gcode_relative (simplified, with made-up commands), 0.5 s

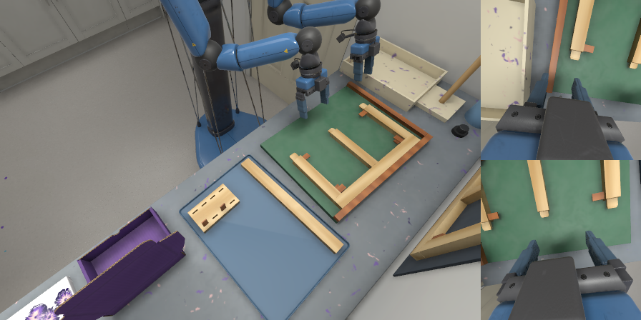R 473 57 119, 38 0 -93, 0 -100 0, 94. L 475 318 118, 38 -1 -93, -1 -100 1, 48. Base. Camera 794 -486 776, -42 28 -86, 62 79 -4

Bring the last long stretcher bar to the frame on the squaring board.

M100 (base) 36.1 -139.6 1.6
